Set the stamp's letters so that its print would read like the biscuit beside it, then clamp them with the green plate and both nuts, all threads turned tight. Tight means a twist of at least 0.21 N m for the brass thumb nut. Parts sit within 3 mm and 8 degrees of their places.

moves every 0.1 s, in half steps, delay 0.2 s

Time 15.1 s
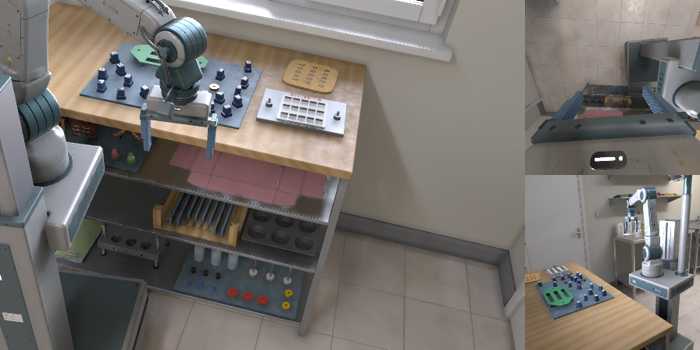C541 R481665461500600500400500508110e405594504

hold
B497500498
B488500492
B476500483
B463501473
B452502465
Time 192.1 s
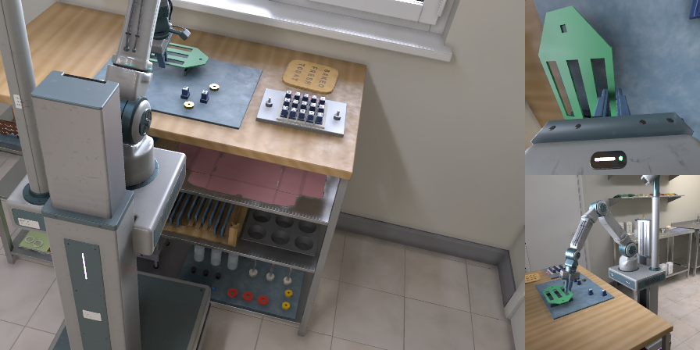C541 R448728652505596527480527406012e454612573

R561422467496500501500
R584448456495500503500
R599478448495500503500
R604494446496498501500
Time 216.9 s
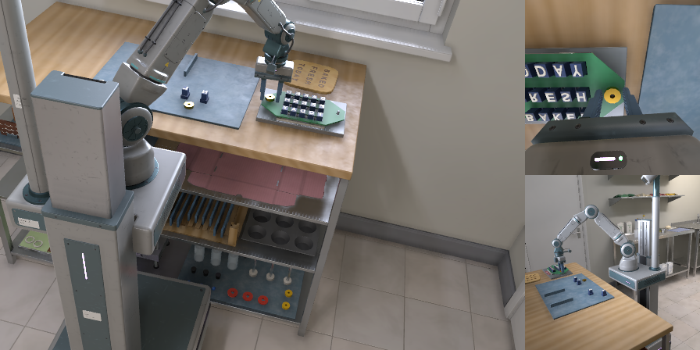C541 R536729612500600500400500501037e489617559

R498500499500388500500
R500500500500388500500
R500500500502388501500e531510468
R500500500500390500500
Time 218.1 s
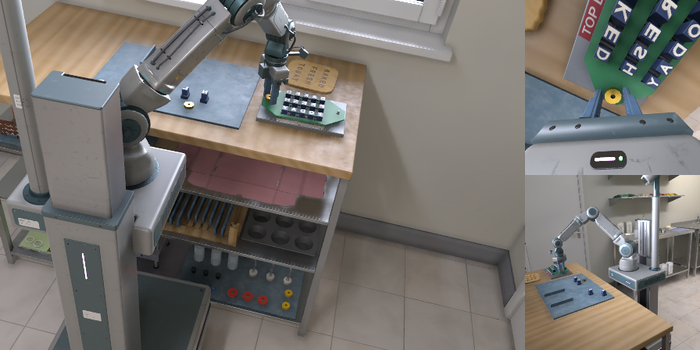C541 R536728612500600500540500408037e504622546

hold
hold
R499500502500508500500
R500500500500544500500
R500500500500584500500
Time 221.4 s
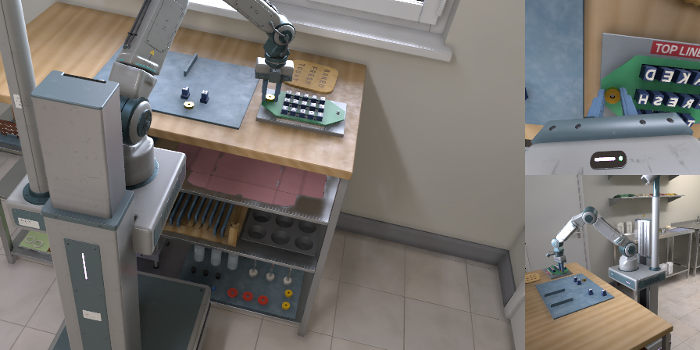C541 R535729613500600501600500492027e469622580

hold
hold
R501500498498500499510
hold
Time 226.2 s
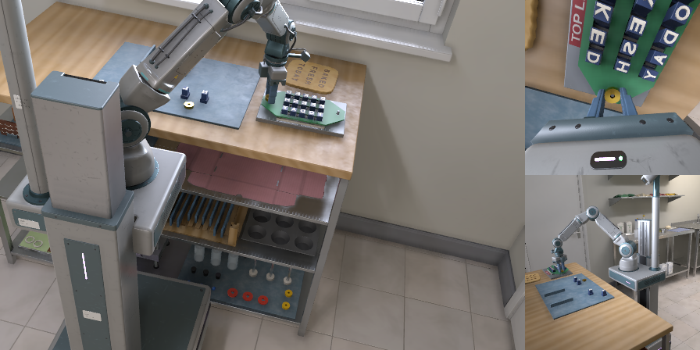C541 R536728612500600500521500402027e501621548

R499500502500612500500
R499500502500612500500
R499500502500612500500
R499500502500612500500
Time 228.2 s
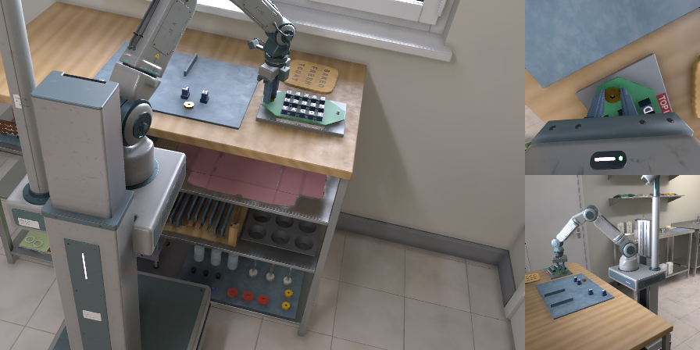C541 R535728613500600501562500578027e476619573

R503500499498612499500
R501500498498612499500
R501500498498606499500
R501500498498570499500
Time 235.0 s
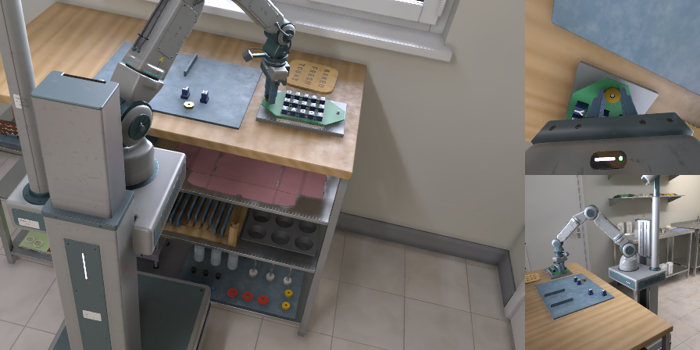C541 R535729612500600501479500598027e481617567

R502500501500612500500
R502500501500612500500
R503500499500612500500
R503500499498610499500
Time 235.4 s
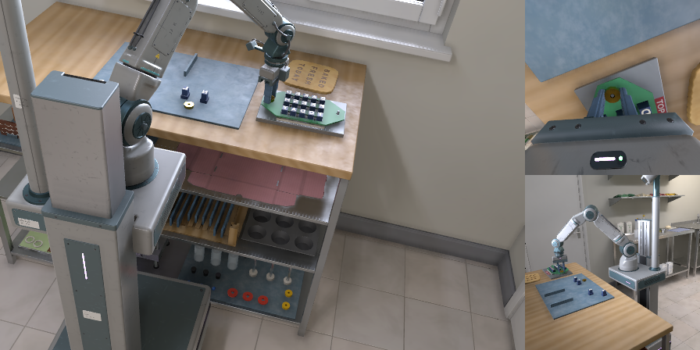C541 R535729613500600501554499584027e476618572

R503500499498610499500
R503500499498612499500
R501500498500614500500
R501500498500590500500
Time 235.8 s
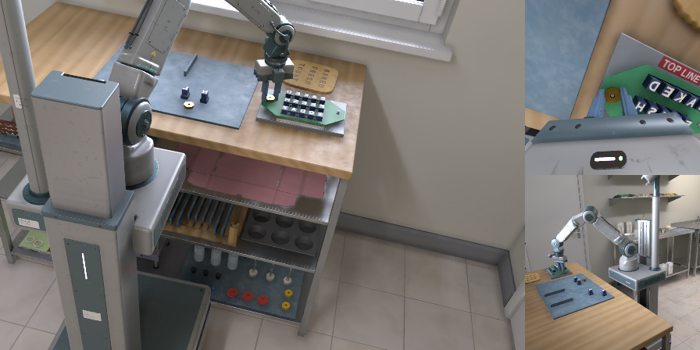C541 R535729613500600501598500522027e471621578

R501500498500546500500
hold
hold
R501498498500500500510
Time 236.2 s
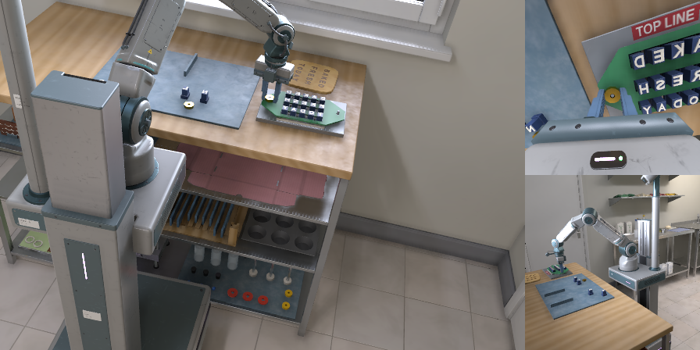C541 R535729613500600501593500464027e467623582

hold
hold
hold
R499502502500492500500
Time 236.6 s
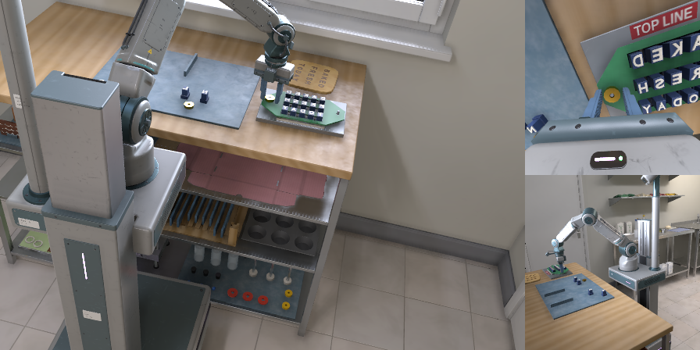C541 R536728612500600501593500462037e467623582

R500502500500456500500
R500500500500416500500
R501498498500394500500
R500498500500388500500
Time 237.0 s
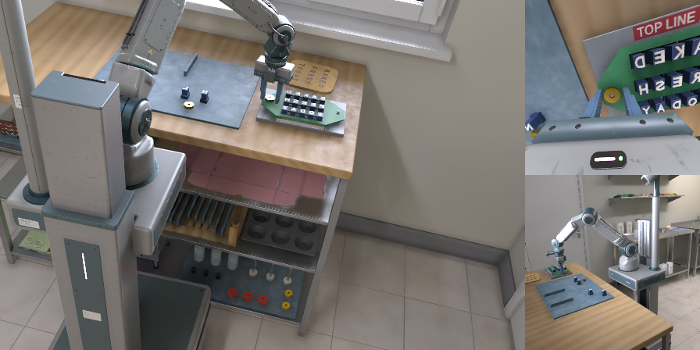C541 R535729613500600501596500473037e468623582

R500500500500388500500
R500500500500388500500
R500500500500388500500
R500500500500388500500
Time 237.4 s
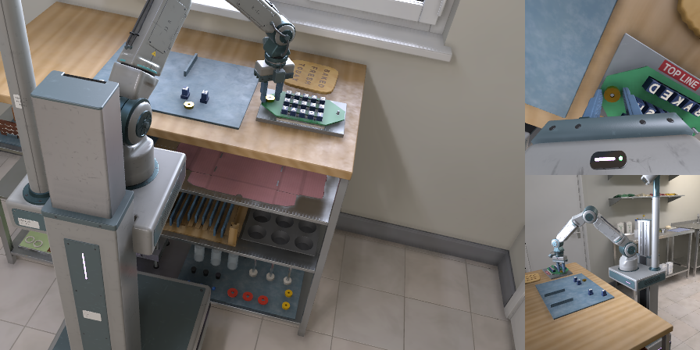C541 R536729612500600501592500538037e473620576

R500500500500388500500
R500498500500388500500
R500498500500388500500e531494470
R500500500500390500500
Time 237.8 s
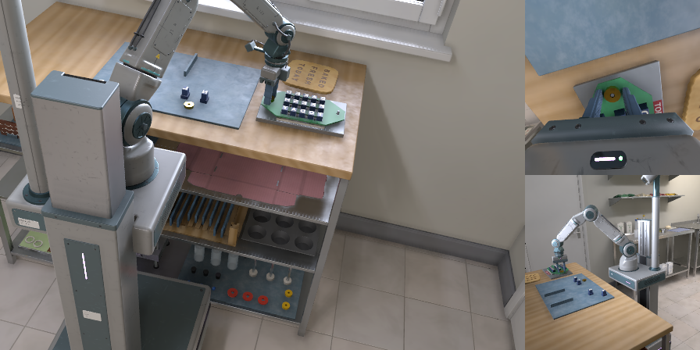C541 R536729612500600500538499592037e478618571

R500500500500390500500
R497500501499388502500
R497500501499388502500
R500500500500388500500
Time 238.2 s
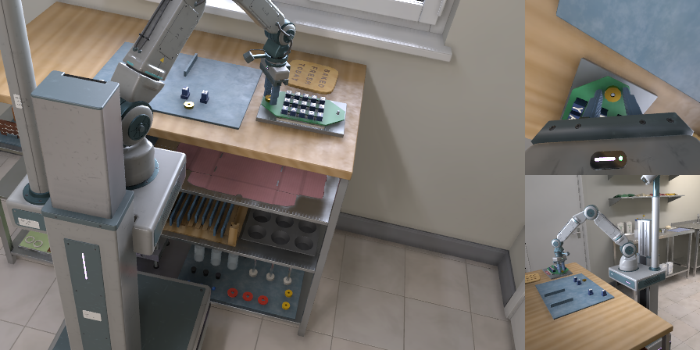C541 R536729612500600501453500588037e483617565

R500500500500388500500
R500498500500388500500
R500500500500390500500
R500500500502390501500
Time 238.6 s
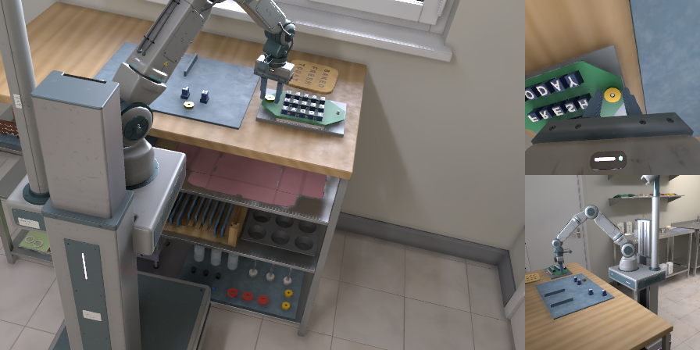C541 R536728613500600500408500538037e488617560

R500500500500388500500
R500500500500388500500
R500500500500388500500
R500500500500396500500
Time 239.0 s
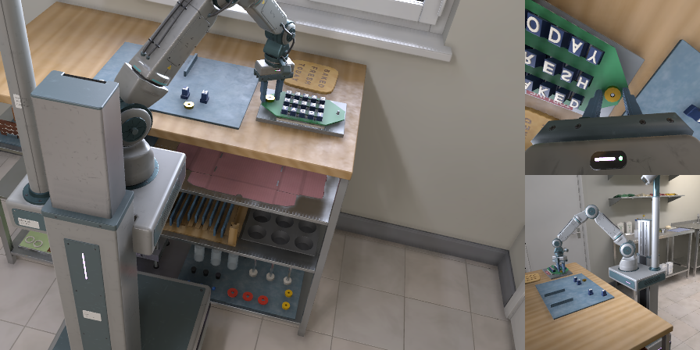C541 R536728613500600500407500462037e493618555

R500500500500432500500
hold
hold
R500500500500500500463
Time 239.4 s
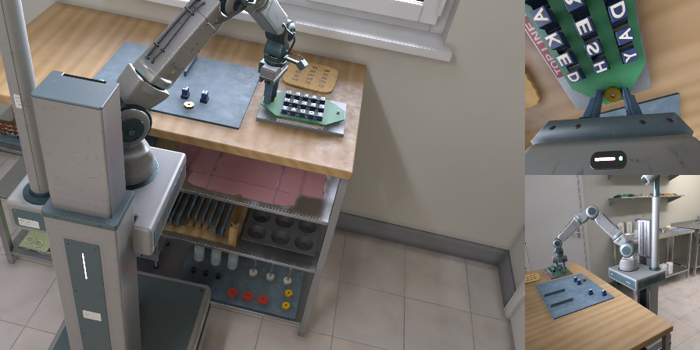C541 R536728613500600500461500408037e498619551

hold
hold
hold
R502500501502508501500
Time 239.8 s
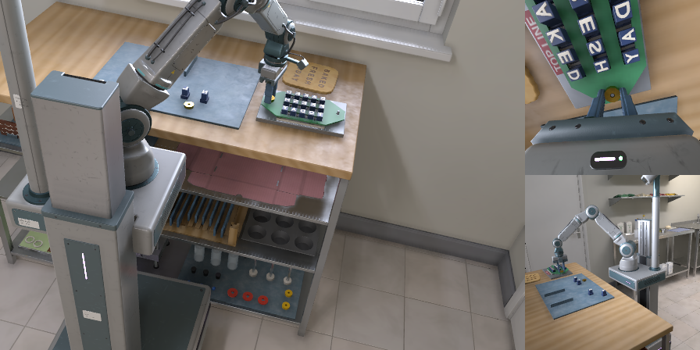C541 R535728612500600500463500407027e498619551

R500500500502542501500
R500500500500582500500
R500500500500604500500
R500500500500608500500
R500500500500608500500
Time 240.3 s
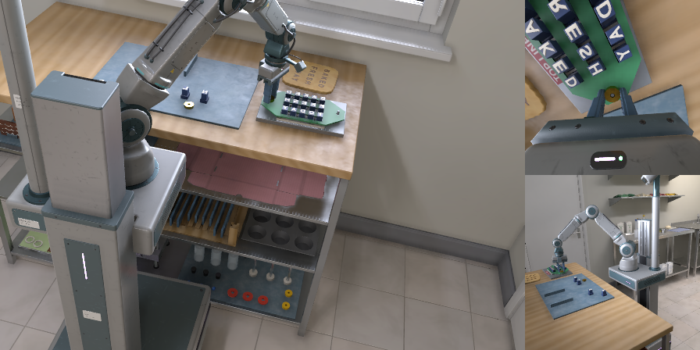C541 R535728612500600500439500421027e496618553

R500500500498608499500
R500500500498608499500
R500500500498608499500
R500500500500608500500
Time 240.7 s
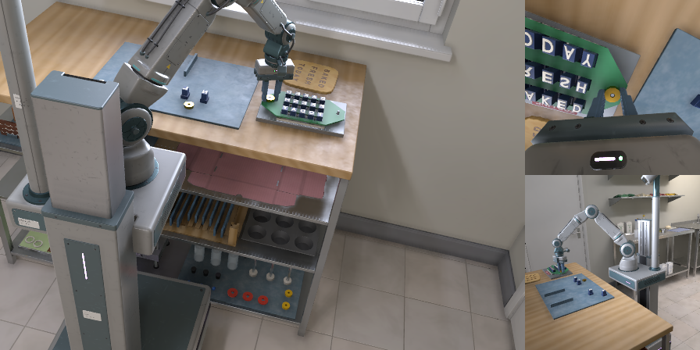C541 R536728612500600501401500485027e491617558

R500500500500610500500
R500500500498610499500
R500500500498608499500e481502519
R500500500500608500500
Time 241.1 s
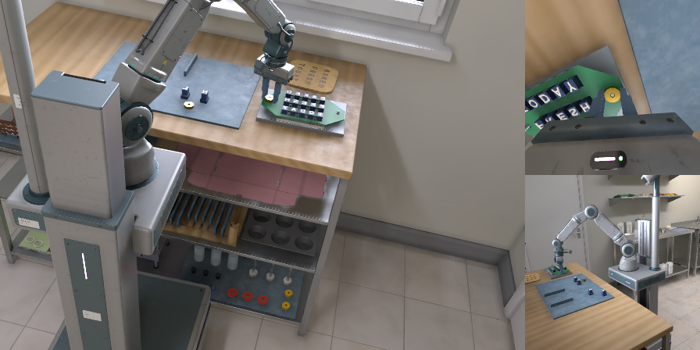C541 R536728612500600501418500558027e486617563

R500500500500608500500
R500500500500608500500
R500500500500608500500
R500500500500608500500
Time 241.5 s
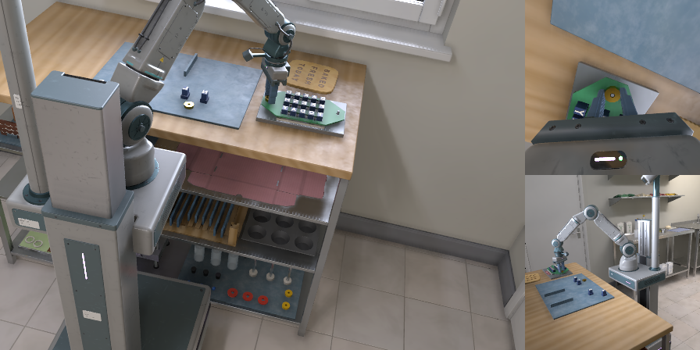C541 R536729612500600500481500598027e481617567

R500500500498608499500
R500500500498608499500
R500500500500604500500
R502500501500570500500
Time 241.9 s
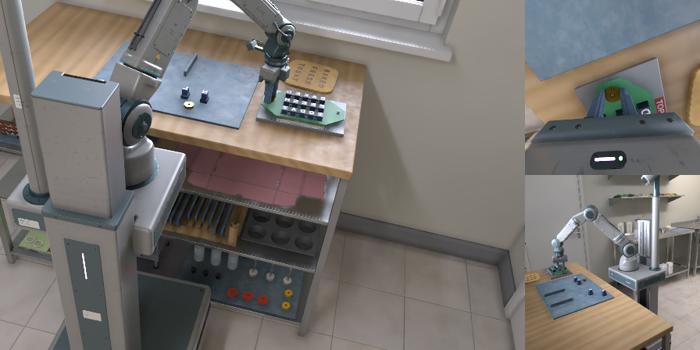C541 R535729612500600501545499589027e477618572

R503500499500532500500
hold
hold
R500500500500502500510
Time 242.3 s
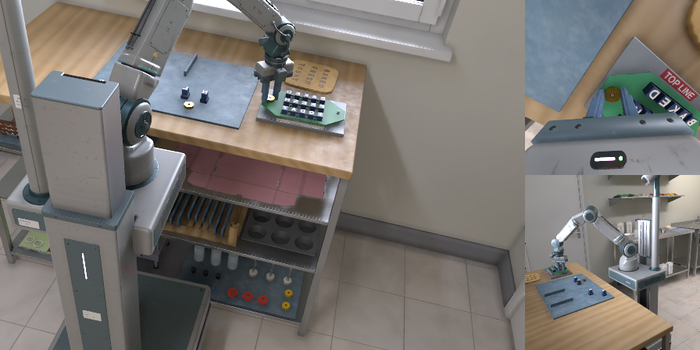C541 R535729613500600500586500551029e473620575

R500500500500502500508
hold
R500500500
R500498500
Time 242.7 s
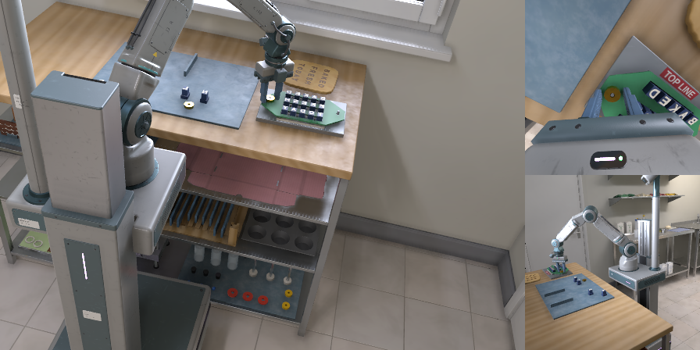C541 R536729612500600500587500550039e473620575

R500490500
R500478500500498500500
R498464499500490500500
R494456500500482500500
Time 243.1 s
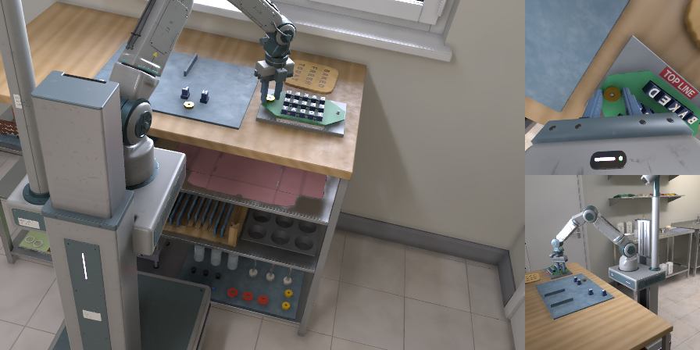C541 R536728612500600500587500549037e473619575

R480454498500472500500
R462460494500464500500
R448474491500460500500
R440488489500460500500
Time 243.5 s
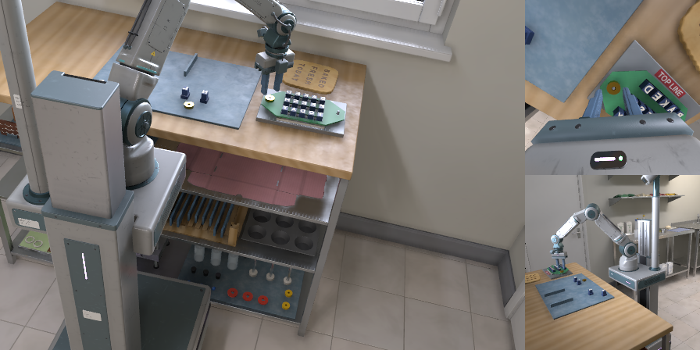C541 R535721612500600500583500556037e471615571

R436498490500460500500
R436500490500458500500
R436500490500458500500
R436500490500460500500
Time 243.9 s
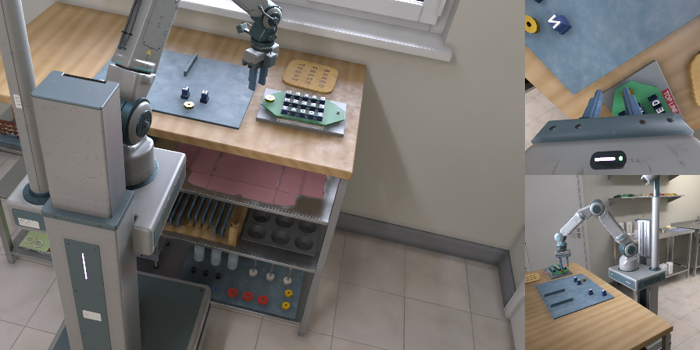C541 R522716610500600501561500579037e465609565

R436500490498460499500
R436500490499460502500
R436500490499458502500
R438502490500458500500
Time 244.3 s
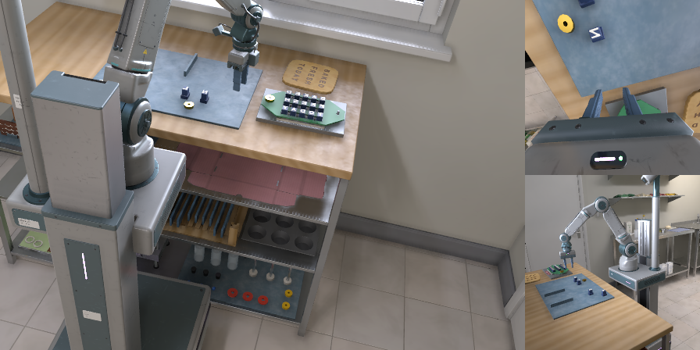C541 R509716608501600500536499593037e459604559

R436504490500460500500
R436508490500460500500
R439512488499460502500
R440516491499460502500
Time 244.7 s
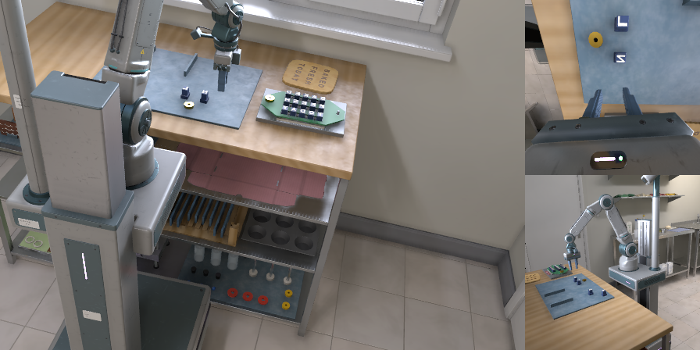C541 R496717606500600501507499600037e455601553

R440520491498460499500
R442522490500460500500
R448520491500464500500
R460518493500472500500
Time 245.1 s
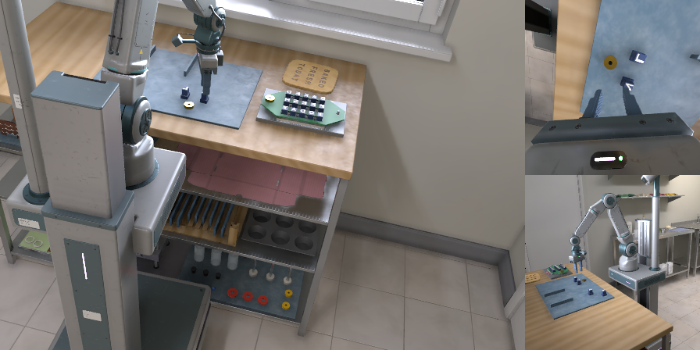C541 R486720605500600500482500598037e452599550

R472514495500480500500
R482510496499488502500
R492504498499494502500
hold
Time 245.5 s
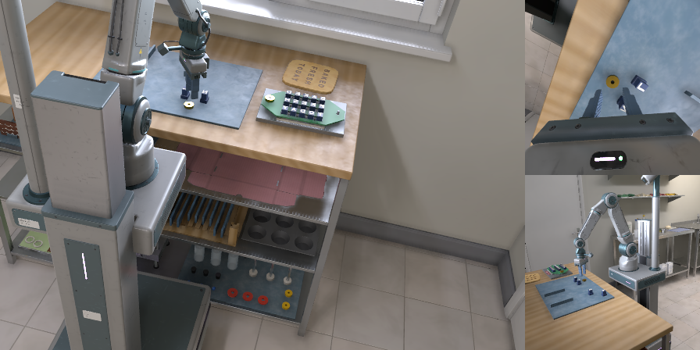C541 R475724603501600500459500591037e450599550

hold
R500508500
R498518499
R498528499
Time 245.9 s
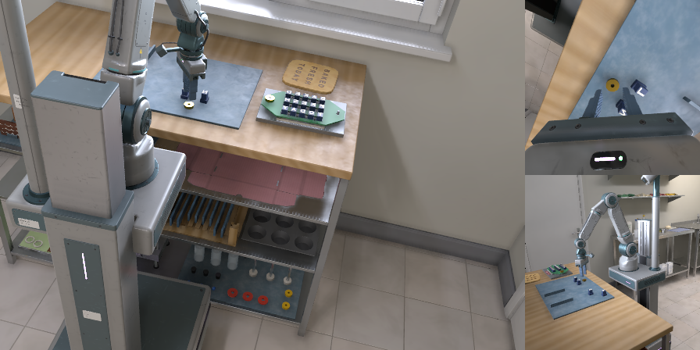C541 R474724602500600500456500590037e450599550

R498532499
R500536500
R500536500
R501530498
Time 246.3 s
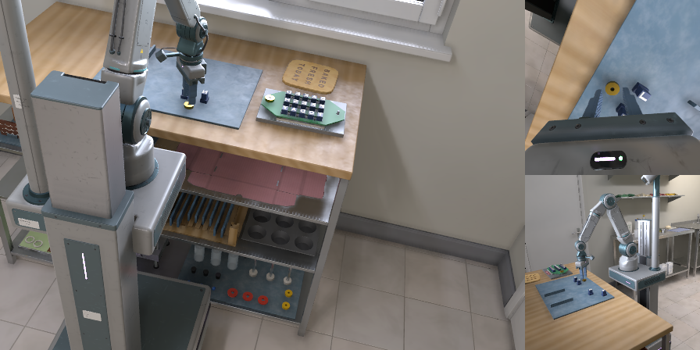C541 R474729602500600500456500590037e451601554

R500522500
R500512500
hold
hold
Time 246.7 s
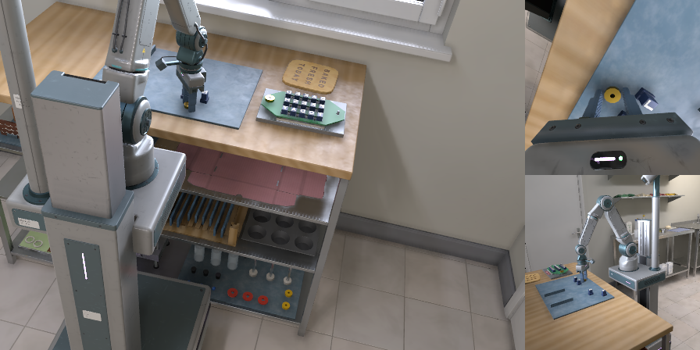C541 R474736602500600500456500590037e453603559

hold
R500504500500500500463
hold
hold
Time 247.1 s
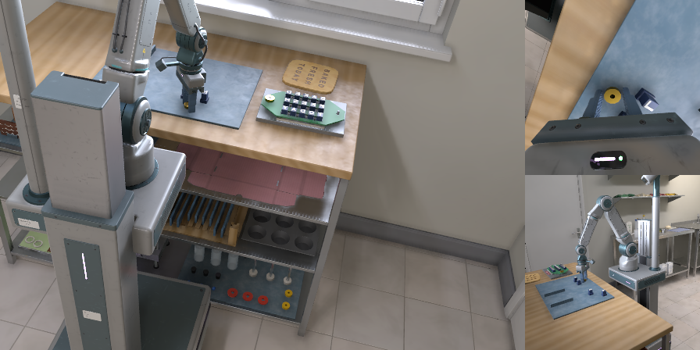C541 R474736602500600500456500590036e453603559

hold
R500498500
R500488500
R500468500
R500442500
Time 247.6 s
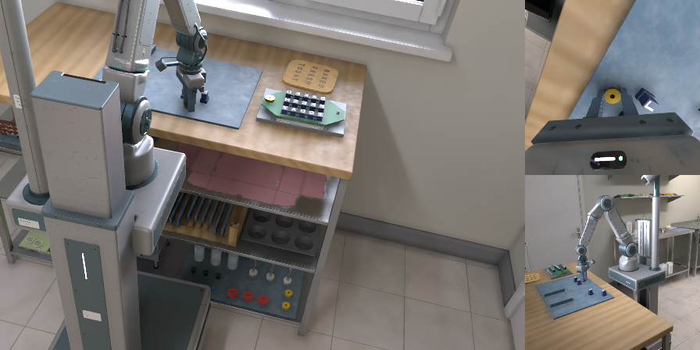C541 R474735602500600500456500590029e453603559

R504430499500492500500
R513434500500480500500
R529452501500468500500
R544474502498462499500
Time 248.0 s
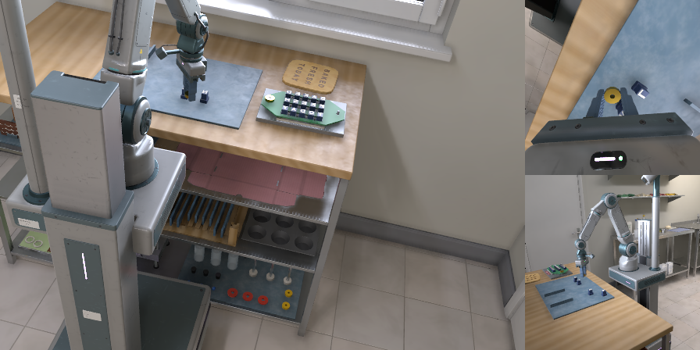C541 R474726602500600500455500589029e451599551

R554492501498460499500
R559500500500460500500
R559500500500460500500
R559500500500460500500
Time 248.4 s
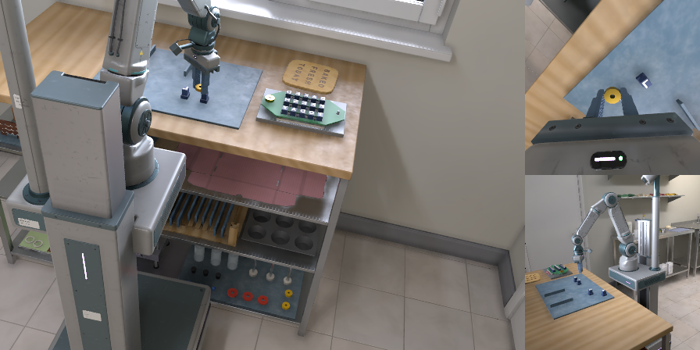C541 R483719602500600500431500573029e453598548

R559500500500460500500
R559500500500460500500
R559500500501460498500
R559500500501460498500
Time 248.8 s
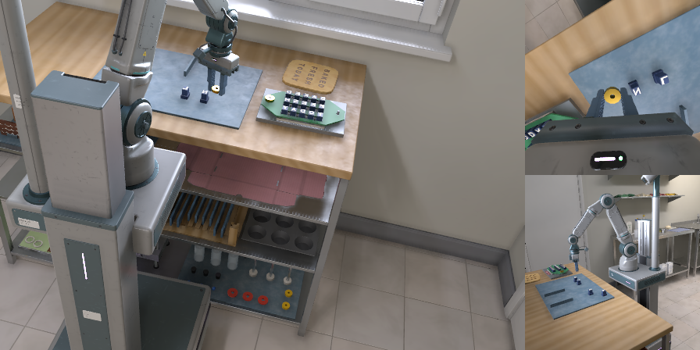C541 R496719602500600500414500551029e459600550

R559500500500460500500
R559500500500460500500
R558500502502460501500
R557500500500460500500
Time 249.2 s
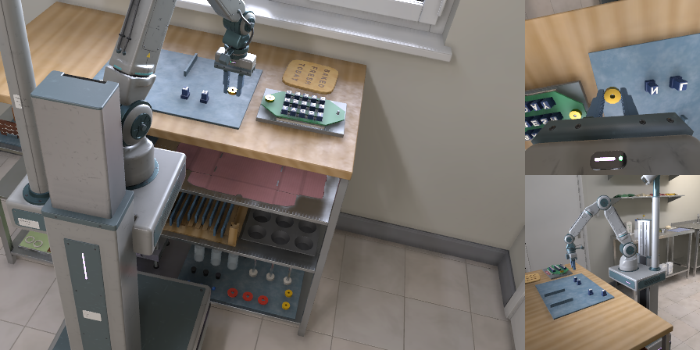C541 R508719602500600500403500524029e465602551

R559500500500460500500
R559500500500460500500
R559500500500460500500
R559500500500458500500
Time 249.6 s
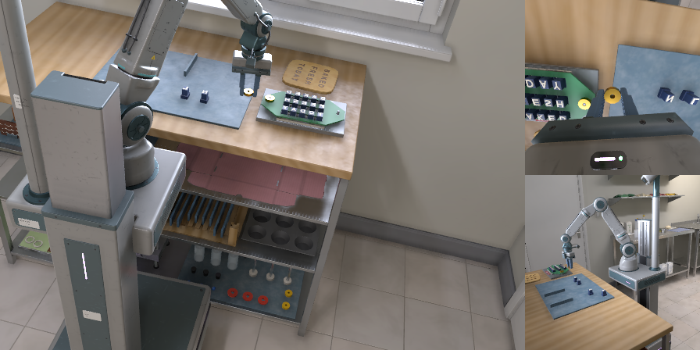C541 R520719603500600500400500496029e472605552

R559500500501458498500
R559500500500460500500
R559498500500460500500
R558500502502460501500
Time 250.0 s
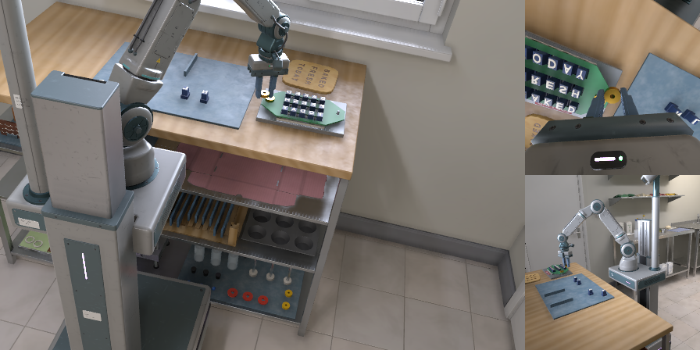C541 R531719603500600500405500467029e480608553

R559500500503460499500
R559500500501460498500
R559500500500460500500
R558500502500460500500
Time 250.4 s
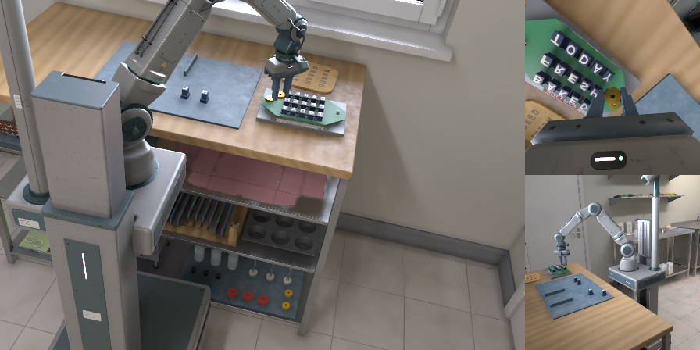C541 R542719603500600501416500445029e488613552

R559500500500460500500
R557500500500460500500
R559500500500460500500
R559500500501460498500
